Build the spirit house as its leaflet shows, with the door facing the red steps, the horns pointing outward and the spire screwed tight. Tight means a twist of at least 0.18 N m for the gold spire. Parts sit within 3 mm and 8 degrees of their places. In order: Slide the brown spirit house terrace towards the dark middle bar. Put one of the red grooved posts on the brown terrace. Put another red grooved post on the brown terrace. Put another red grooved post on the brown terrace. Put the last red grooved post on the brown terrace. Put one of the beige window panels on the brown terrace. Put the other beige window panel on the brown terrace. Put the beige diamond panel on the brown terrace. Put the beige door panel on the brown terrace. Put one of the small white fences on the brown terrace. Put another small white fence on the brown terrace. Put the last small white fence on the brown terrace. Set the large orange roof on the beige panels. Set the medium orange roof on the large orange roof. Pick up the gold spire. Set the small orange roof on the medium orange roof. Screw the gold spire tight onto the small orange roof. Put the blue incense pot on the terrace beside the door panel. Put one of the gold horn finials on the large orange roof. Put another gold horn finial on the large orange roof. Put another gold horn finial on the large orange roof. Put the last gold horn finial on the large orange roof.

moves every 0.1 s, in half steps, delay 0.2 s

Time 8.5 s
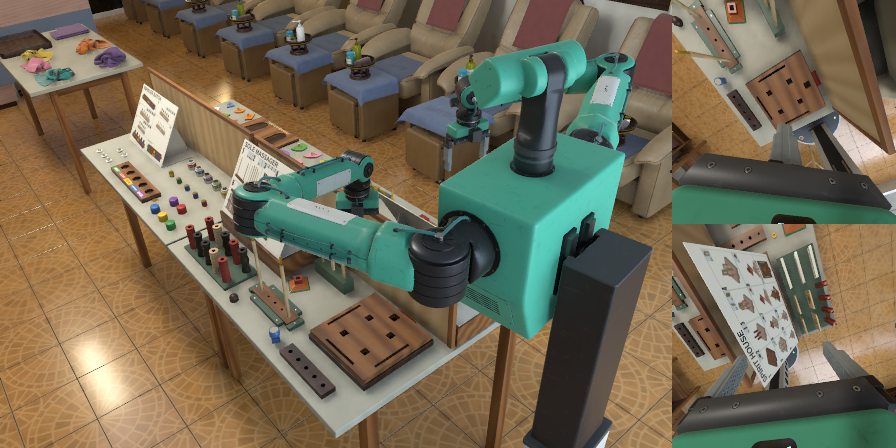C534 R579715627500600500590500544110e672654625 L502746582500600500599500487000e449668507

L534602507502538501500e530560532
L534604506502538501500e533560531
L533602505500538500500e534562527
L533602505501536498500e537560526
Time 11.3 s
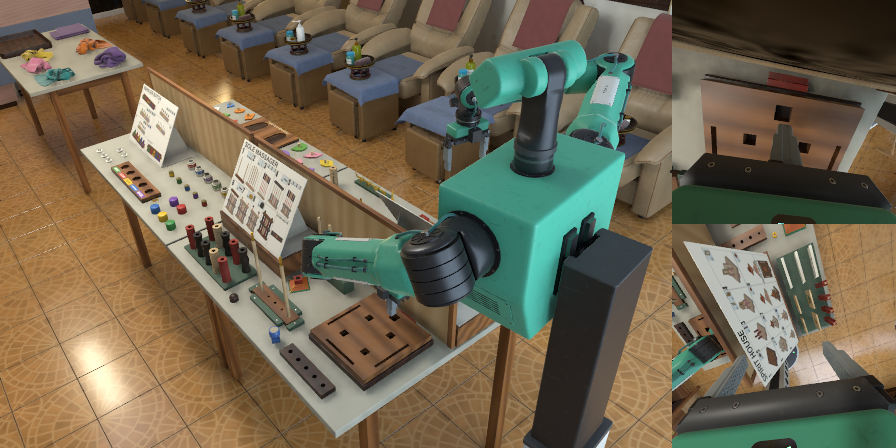C534 R579715626500600500590500544110e672654625 L523822589500600500560500420000e481714524

L505530504
L501526498
L491514490
L481504483
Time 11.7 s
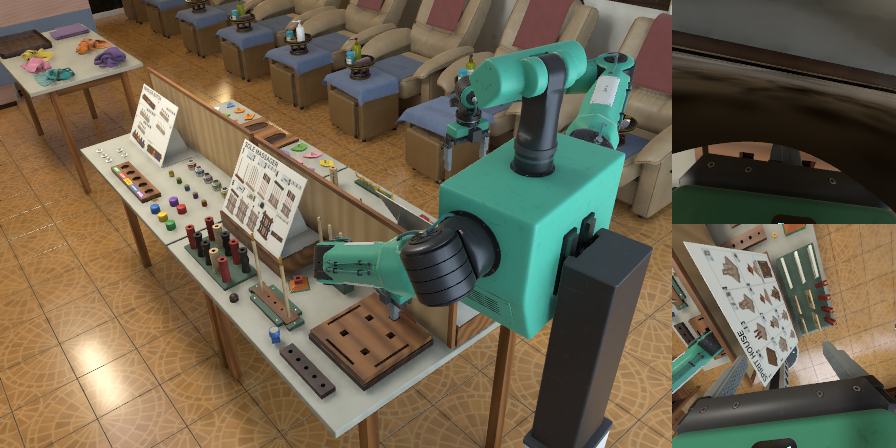C534 R579715626500600500590500544110e672654625 L524828591501600500559500419000e486719524

L473498480e483494495
L465498475
L460500471
L462500471
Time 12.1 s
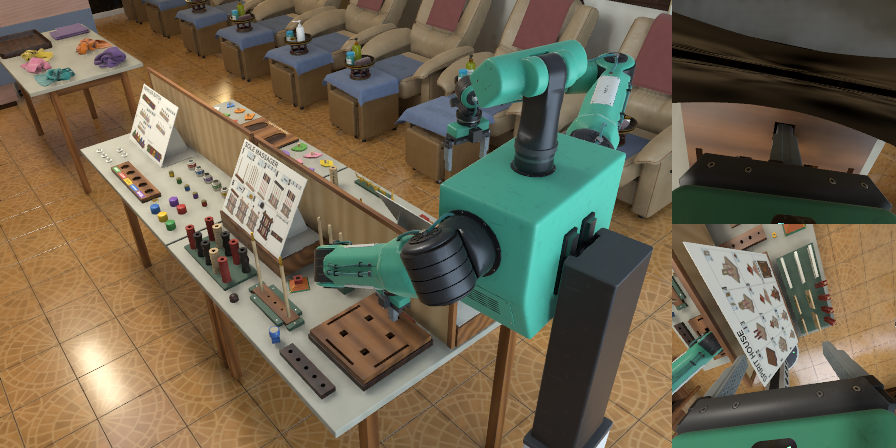C534 R579715627500600500590500544110e672654625 L522829589501600501559500419000e482718522

L463500474
L466496477
L478482485
L490466494
